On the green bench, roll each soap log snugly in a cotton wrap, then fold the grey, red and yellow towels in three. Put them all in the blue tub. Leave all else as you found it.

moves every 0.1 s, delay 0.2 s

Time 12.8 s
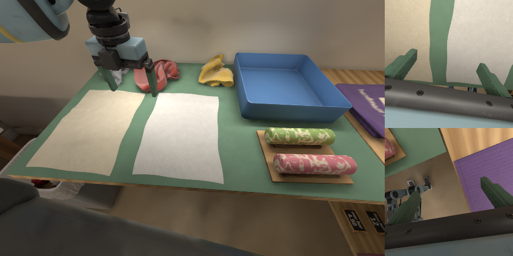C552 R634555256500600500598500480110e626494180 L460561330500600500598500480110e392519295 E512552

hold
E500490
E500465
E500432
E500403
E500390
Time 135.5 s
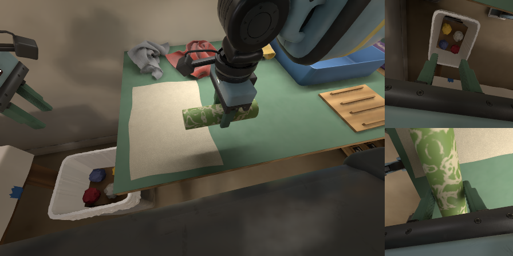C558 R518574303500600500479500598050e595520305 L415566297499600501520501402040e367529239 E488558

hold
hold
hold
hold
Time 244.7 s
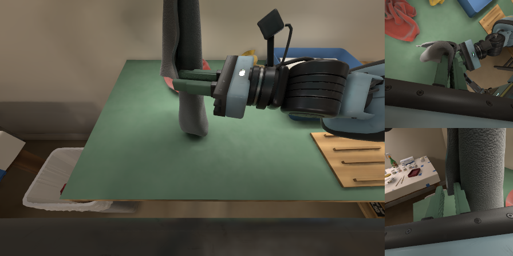C555 R492543307406514531531500595019e619547276 L492499315547585523562487422006e408498282 E500555

hold
hold
hold
hold
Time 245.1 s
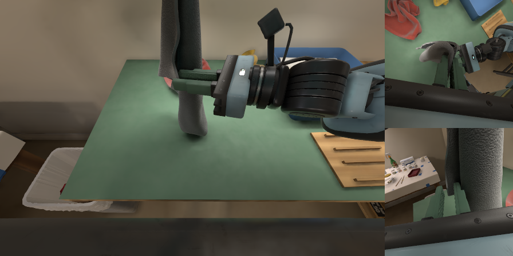C555 R492543307406514531531500595019e619547276 L493498314546585525565487425006e408497281 E500555

hold
hold
hold
hold
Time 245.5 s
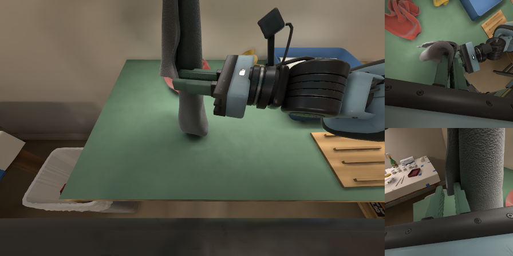C555 R492543307406514531531500595019e619547276 L493498314546585525565487425006e408497281 E500555

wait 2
R501500500
R502500501
R504499501
R505499500500500500503
R505499500500500500503
R505499500
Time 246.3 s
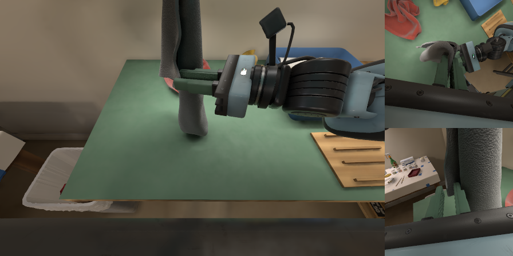C555 R493543307406514531531500595019e621546275 L493498314546585525565487425006e408497281 E500555

R505499500
R505500500
R505500500
R505499500
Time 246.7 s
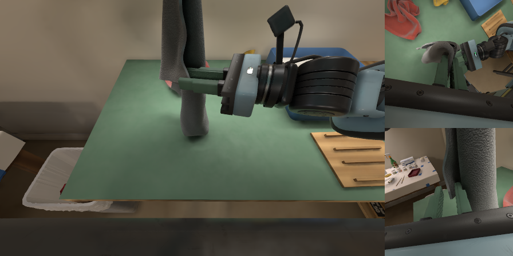C555 R496543307406514531531500595022e623545273 L493498314546585525565487425006e408497281 E500555

R504499500
hold
R501500500
hold
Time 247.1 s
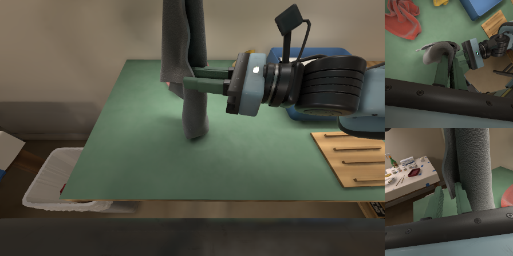C555 R497542307406514531531500595022e624543272 L493498314546585525565487425006e408497281 E500555

hold
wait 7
R500500501500500500478
R500500502
hold
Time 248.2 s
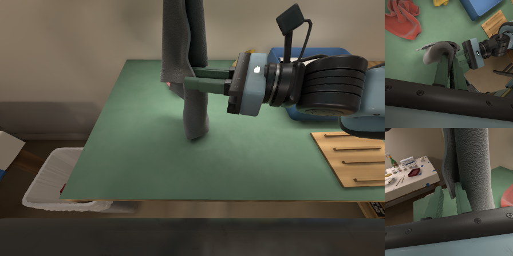C555 R498542307406514531531500595022e624543272 L493498314546585525565487425006e408497281 E500555

hold
hold
hold
hold
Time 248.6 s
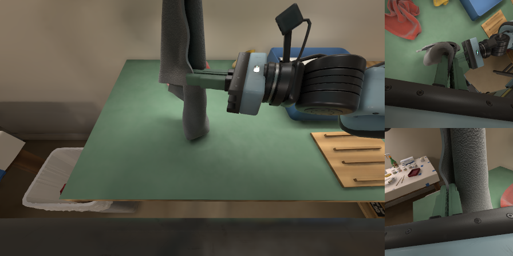C555 R498542307406514531531500595003e624543272 L493498314546585525565487425006e408497281 E500555

hold
hold
hold
hold
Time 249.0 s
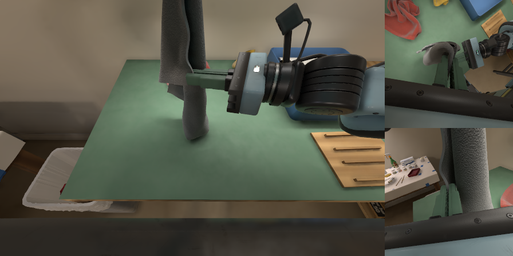C555 R498542308406514531531500595003e624543272 L493498314546585525565487425006e408497281 E500555

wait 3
R503500499500499498500 L499500500500501500500
R506499499499497497500 L498501501500502500500
R507499497498495495500 L497501501500503499500
R508497499498496495500 L497502501500504499500
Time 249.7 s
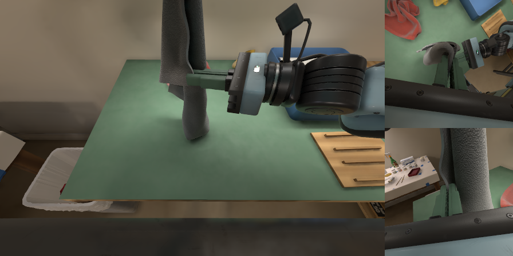C555 R499542307406515529530500595003e625538271 L492499314546585524564487424006e408497281 E500555

R509495502499498496500 L496502501499505500500
R508496501499497496500e504492494 L497501502499505500500
R507497499498496496500e503504497 L498501502500504500500
R509495499498495495500 L497502501500504500500
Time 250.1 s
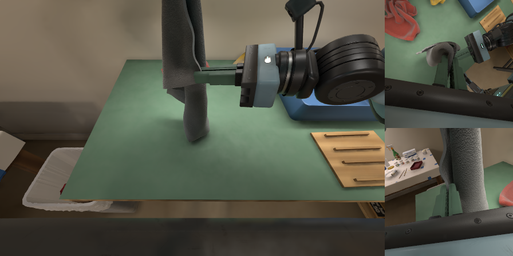C555 R502541308406522525525500597003e627526267 L491499315548585520558486420006e407499282 E500555

R511493499497494494500 L495503501499507500500
R513491499497493493500 L495502501499508500500
R514490500497492492500 L495503502499509500500
R513488500497492492500 L495503502499509499500
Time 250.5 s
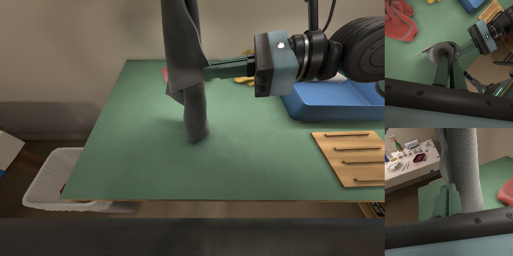C555 R507538307406531517518502598003e628530267 L489500316550585515551485415006e406501283 E500555

R512488501497493492500 L495502501499509499500
R511487501497493491500 L496502501499509500500
R511486502498494491500 L496502501499509500500
R512485504499496490500 L496502500499509500500
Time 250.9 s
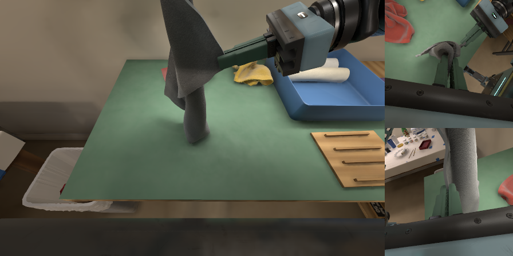C555 R513533308410542505508504600003e627528268 L487501316552585508540484410006e407504284 E500555

R512483505501497490500e493481503 L496502500500508500500
R511481507502498489500e491476503 L496502501502508500500
R511480508502499489500e489479505 L496501501504508500500
R510478509501499489500e486479507 L496501502505508500500
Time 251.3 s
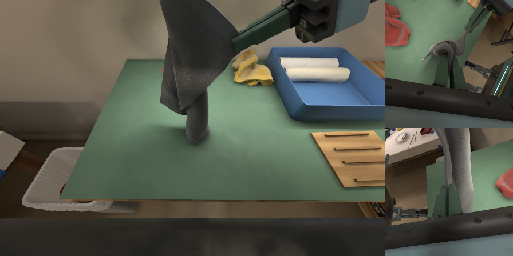C555 R518526310417555500502504600003e624520270 L485502317552585501528483405006e407506285 E500555

R509477510501498489500e484478507 L497502502505508500500
R507477509502498489500 L497501501504507500500
R506478507502499489500 L496501501504507500500
R504479506501500489500 L496501501505507500500
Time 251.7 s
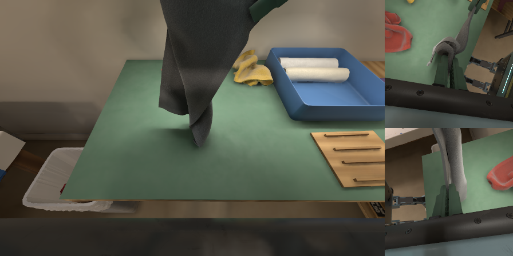C555 R522517314427569499501502600003e617511272 L484503317553585500517490402006e407507285 E500555

R503481506501500490500e479484509 L497501501504507500500
R502483505500499491500e480488509 L498500500503506500500
R502485504500500492500 L499500500503505500500
R501487503500500494500 L499500500503505500500
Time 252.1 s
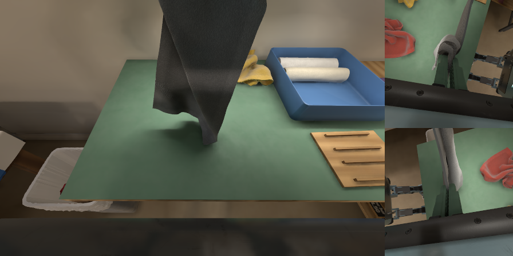C555 R524508317439579500500500600003e608504276 L483503318552585500507496400006e406508286 E500555

R501490502500500495500 L499500500503504500500
R501493501500500496500
L499500500501501500500
hold
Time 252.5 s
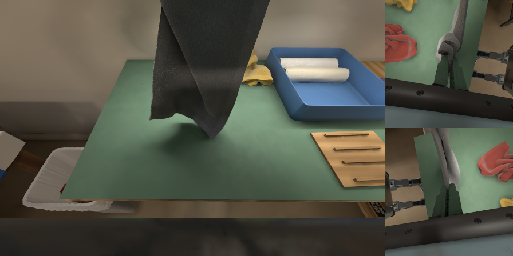C555 R524503318446584500500500600003e603499277 L482503318552585501501500400006e406509286 E500555

L500500500
hold
hold
hold
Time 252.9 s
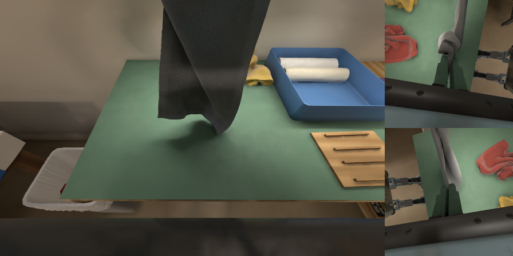C555 R524503318447585500500500600003e603499277 L482503318552585501500501400006e406509286 E500555

hold
hold
hold
hold
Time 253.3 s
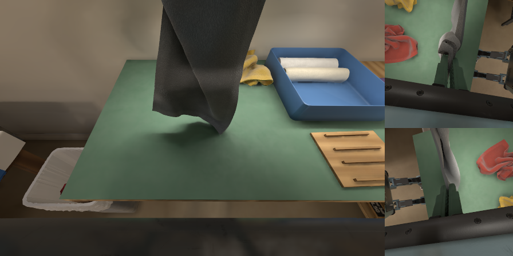C555 R524503318447585500500500600003e603499277 L482503318552585501500500400006e406509286 E500555

hold
hold
hold
hold
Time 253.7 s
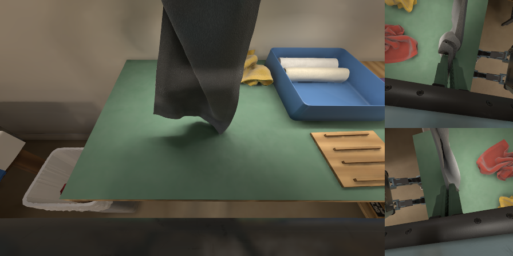C555 R524503318447585500500500600003e603499277 L482503318552585501500500400006e406509286 E500555

hold
hold
hold
hold
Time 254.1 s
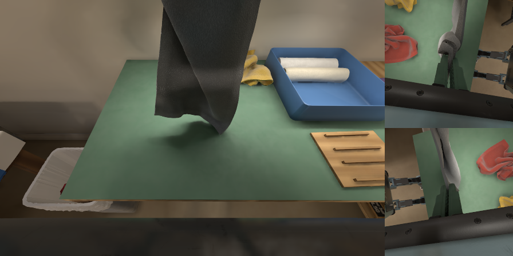C555 R524503318447585500500500600003e603499277 L482503318552585501500500400006e406509286 E500555

E500498
E500481
E500454
E500429
